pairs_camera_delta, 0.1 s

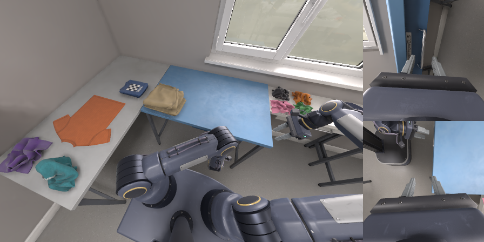R 501 68 633, -33 46 82, 22 -81 54, 43. L 260 155 902, 28 -47 84, -13 85 51, 44. Base. Camera 1555, 0 -56 -83

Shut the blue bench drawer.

R: position x=+0 y=+0 z=+0 grip=+5 | L: position x=-5 y=+1 z=-8 rotation rx=-1.5 ry=-0.5 rz=+0.3 grip=+5 | base forward=+0 left=+0 turn_left=+0.0
